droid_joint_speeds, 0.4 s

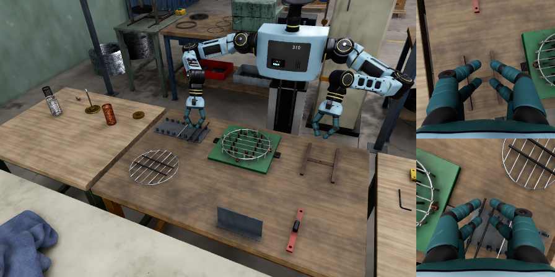R joints 37 76 -40 115 67 -68 106, 506 -339 103, 45 6 -89, 32 -94 9, 13, tips 19 -15 131, 19 14 131, -19 15 131, -19 -14 131. L joints 49 62 -44 128 -121 84 -48, 491 213 165, 51 -12 -85, -22 -98 0, 14, tips 19 15 131, 19 -15 131, -19 -15 131, -19 15 131. Torso joints 709. Base. Camera 1482 167 871, -72 -32 -61, -37 93 -6

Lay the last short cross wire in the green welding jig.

[-0.30, 0.64, -0.07, 0.18, -0.03, 0.69, 0.69, 0.88, 0.000, 0.000, 0.000, 0.000, 0.000, 0.000, 0.000, 0.000, 0.000, 0.000, 0.000, 0.000, 0.00, 0.00, 0.00, 0.00, 0.00, 0.00, 0.00, 0.87, 0.000, 0.000, 0.000, 0.000, 0.000, 0.000, 0.000, 0.000, 0.000, 0.000, 0.000, 0.000, 0.000, 0.000, 0.000, 0.000]
